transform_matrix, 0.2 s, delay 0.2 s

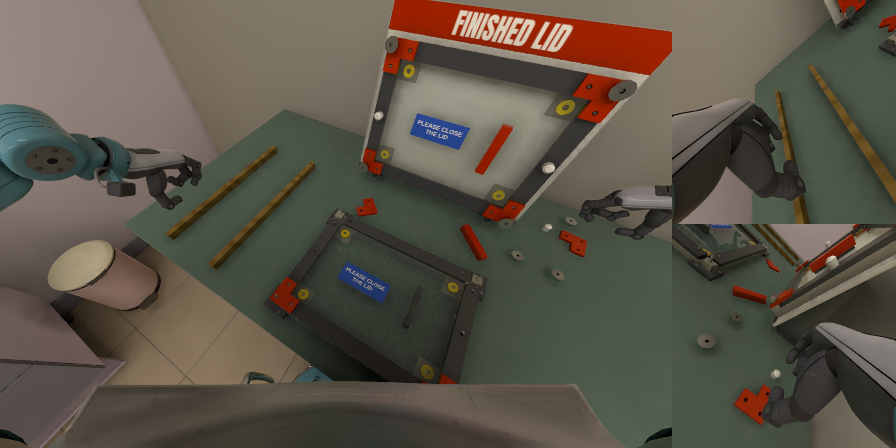R 439 -588 87, 0 0 -100, 61 79 0, 24, tips 16 19 107, 16 74 108, 6 43 74. L 494 319 138, 0 1 -100, -95 31 0, 22, tips 17 -22 106, 17 -73 108, 6 -44 74. Base. Head 0 55. Camera 162 -2 500, 57 0 -82, 0 -100 0
right matrix: -0.793 0.609 -0.003 0.439 0.609 0.793 0.002 -0.588 0.004 0.000 -1.000 0.087; gripper: 0.024; thumb: 0.016 0.019 0.107; index: 0.016 0.074 0.108; middle: 0.006 0.043 0.074
left matrix: -0.307 -0.952 0.005 0.494 -0.952 0.307 0.006 0.319 -0.007 -0.003 -1.000 0.138; gripper: 0.022; thumb: 0.017 -0.022 0.106; index: 0.017 -0.073 0.108; middle: 0.006 -0.044 0.074
base: 0.000 0.000 0.000
head: -0.002 0.961

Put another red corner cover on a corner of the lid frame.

right matrix: -0.793 0.609 -0.002 0.438 0.609 0.793 0.000 -0.587 0.002 -0.002 -1.000 0.089; gripper: 0.025
left matrix: -0.307 -0.952 0.007 0.493 -0.952 0.307 0.003 0.321 -0.005 -0.006 -1.000 0.138; thumb: 0.017 -0.021 0.106; index: 0.016 -0.073 0.108; middle: 0.006 -0.043 0.074
base: 0.012 -0.013 -0.014
head: 0.001 0.961
